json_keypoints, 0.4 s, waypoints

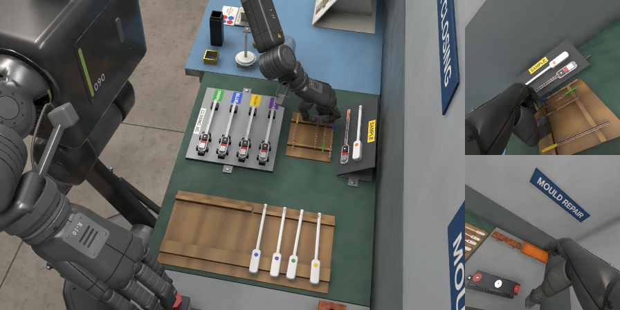R 311 -382 494, 0 0 -100, 100 0 0, 96, tips 15 -12 123, 21 106 124, 4 106 125, -13 107 122, -28 104 102. L 414 354 17, 10 3 -99, -97 -22 -10, 4, tips 18 -33 106, 18 -61 107, 6 -43 74, -10 -40 67, -21 -39 59. Base. Camera 532 -590 1102, -22 56 -80, 93 36 0
{"right": {"points": [310.9, -382.6, 614.2, 252.8, -382.4, 494.2, 368.8, -382.3, 494.1], "thumb": [14.9, -12.0, 123.1], "index": [21.1, 105.6, 124.2], "middle": [3.9, 106.3, 125.3], "ring": [-12.5, 106.7, 121.6], "little": [-28.2, 104.4, 102.2]}, "left": {"points": [402.3, 351.3, 136.8, 402.6, 351.7, 16.2, 426.1, 357.0, 18.7], "thumb": [17.6, -32.9, 106.2], "index": [18.4, -60.8, 107.3], "middle": [6.1, -43.3, 73.9], "ring": [-9.8, -40.0, 66.5], "little": [-21.1, -39.0, 59.5]}, "base": [0.0, 0.0, 0.000]}

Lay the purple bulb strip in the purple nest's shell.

{"right": {"points": [311.2, -382.7, 614.2, 253.0, -382.3, 494.3, 369.0, -382.3, 494.1]}, "left": {"points": [402.2, 350.6, 125.6, 402.6, 350.8, 5.0, 426.0, 356.2, 7.5], "thumb": [17.7, -32.4, 106.3], "index": [18.4, -60.9, 107.3], "middle": [6.3, -43.3, 73.8], "ring": [-9.8, -40.0, 66.7], "little": [-20.7, -39.0, 59.5]}, "base": [-0.1, 0.0, 0.000]}
